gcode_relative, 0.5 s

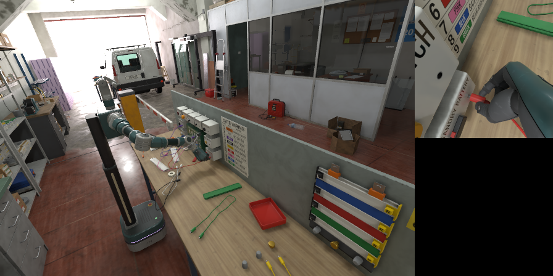R 585 -499 949, 59 28 -76, 5 -95 -31, 1, tips 14 36 124, 16 60 126, 7 45 63, -10 43 56, -22 42 51. Base. Camera 2 -1700 1763, 40 81 -44, 86 -49 -11

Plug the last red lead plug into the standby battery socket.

G91 G1 X3.0 Y1.1 Z0.1 A-0.3 B0.2 C-1.8 S0.0
M100 (thumb) 1.2 4.5 -1.8
M100 (index) 0.6 -4.0 -2.5
